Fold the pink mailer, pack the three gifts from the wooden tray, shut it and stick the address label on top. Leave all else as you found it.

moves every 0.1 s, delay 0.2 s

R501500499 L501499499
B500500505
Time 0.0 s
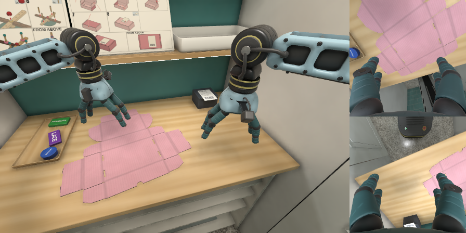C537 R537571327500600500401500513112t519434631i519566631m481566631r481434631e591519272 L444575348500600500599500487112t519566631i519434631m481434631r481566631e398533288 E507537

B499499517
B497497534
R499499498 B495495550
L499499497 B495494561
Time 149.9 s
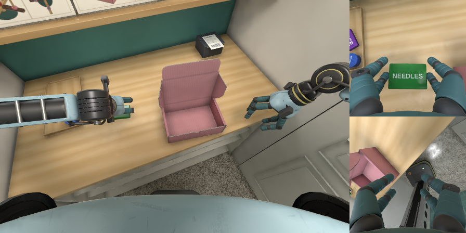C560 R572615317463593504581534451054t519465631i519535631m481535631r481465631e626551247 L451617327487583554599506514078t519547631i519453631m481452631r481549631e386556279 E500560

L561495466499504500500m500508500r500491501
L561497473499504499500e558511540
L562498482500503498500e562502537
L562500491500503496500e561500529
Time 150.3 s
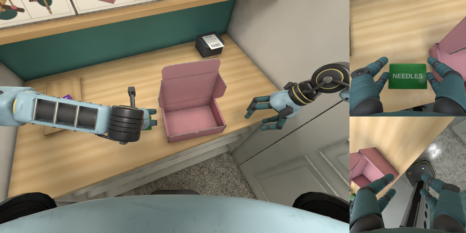C560 R572615317463593504581534451054t519465631i519535631m481535631r481465631e626551247 L476615315490583554599506509078t519547631i519453631m481452631r481549631e404560294 E500560

L561501498500504495500r500490500
L557502505500503495500m500509501
L552502512500503496500
L542503520
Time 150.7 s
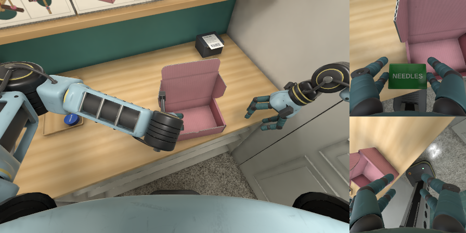C560 R572615317463593504581534451054t519465631i519535631m481535631r481465631e626551247 L497616315495584555600502506078t519547631i519453631m481451631r481548631e424561303 E500560

L533502527
L523502527m500510500
L516501522m500511500
L508501513
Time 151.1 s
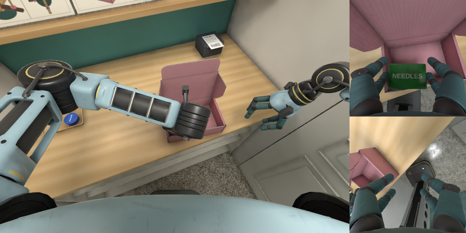C560 R572615317463593504581534451054t519465631i519535631m481535631r481465631e626551247 L509617323496584554600501505078t519547631i519453631m481451631r481548631e436562305 E500560

L502500506
Lm500511501
Lr500490501
Lr500489501
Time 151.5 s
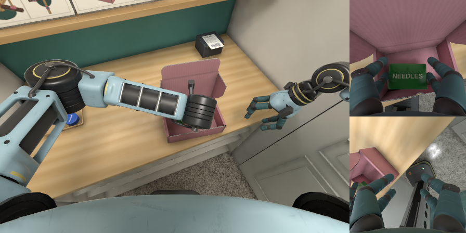C560 R572615317463593504581534451054t519465631i519535631m481535631r481465631e626551247 L511617326497584554600501504078t519547631i519453631m481452631r481548631e437562305 E500560

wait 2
L498499500
L497499500
Lm500512500
Lr500488500
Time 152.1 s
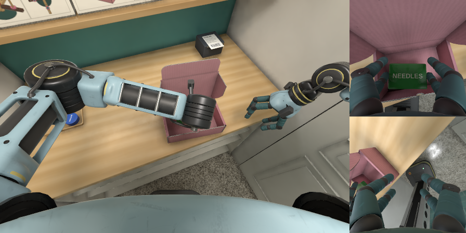C560 R572615317463593504581534451054t519465631i519535631m481535631r481465631e626551247 L511617326497584554600500504078t519547631i519453631m481452631r481548631e437562305 E500560

hold
hold
L498508500500497499500
L497516501500495499500
L495525502500492500500
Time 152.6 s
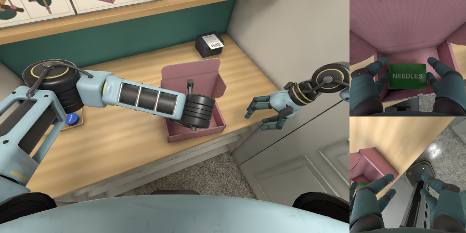C560 R572615317463593504581534451054t519465631i519535631m481535631r481465631e626551247 L510619326497584554600500506078t519547631i519453631m481452631r481548631e437562305 E500560

L495529503500491500500r500487500
L495530503500490500500
L496529502500491500500m500513500
L497524501
